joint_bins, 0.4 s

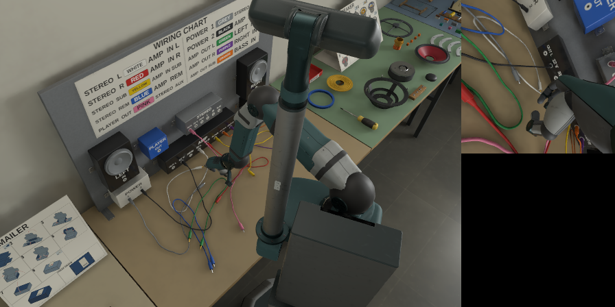R joints -63 67 102 -29 -25, 308 490 36, 27 -4 -96, 12 99 0, 10, tips 17 29 106, 18 65 108, 7 44 74. Torso joints 803. Base. Camera -579 94 1326, 60 23 -77, 36 -93 0

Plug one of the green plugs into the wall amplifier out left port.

124 145 117 123 132 28 128 128 128 128 128 128 128 128 128 128 128 128 128
